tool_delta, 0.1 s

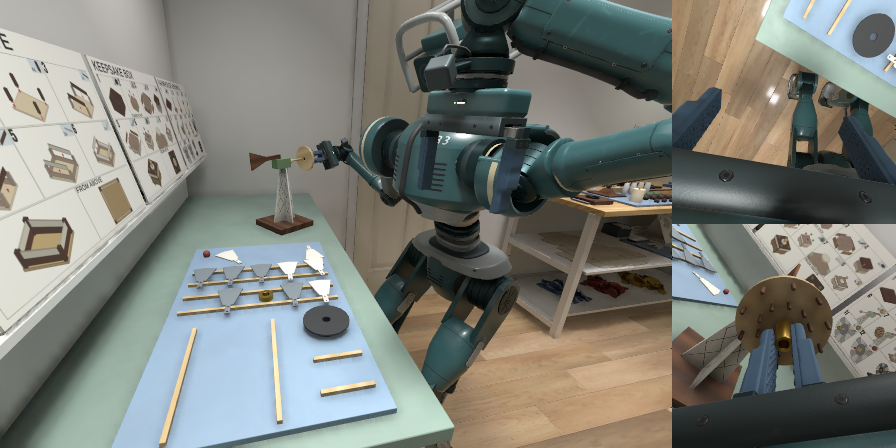R -93 177 1249, -67 3 -74, -39 -87 31, 15. L 164 92 395, 0 100 1, -48 -1 87, 110. Base. Camera 1209, 1 34 94, 100 -4 0

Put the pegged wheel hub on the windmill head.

R499501508500500500486 L500500500
